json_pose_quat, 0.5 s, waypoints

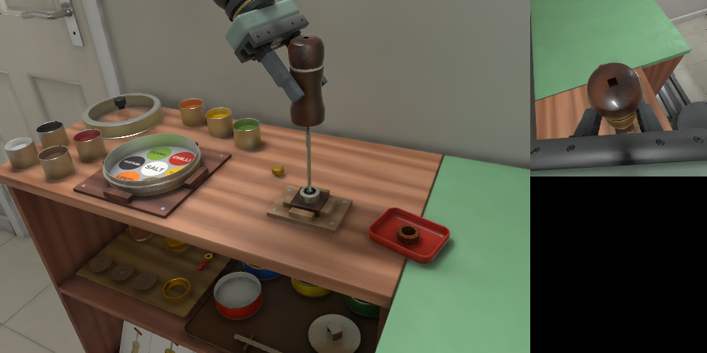R 569 -167 221, -18 -68 -71, -97 26 0, 43. Camera 23 -405 462, 72 42 -55, 46 -88 -7
{"arm": {"position": [0.569, -0.167, 0.221], "rotation": [0.302, 0.562, -0.734, 0.232], "gripper": 0.043}}

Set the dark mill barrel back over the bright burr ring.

{"arm": {"position": [0.569, -0.168, 0.131], "rotation": [0.309, 0.547, -0.744, 0.228], "gripper": 0.033}}
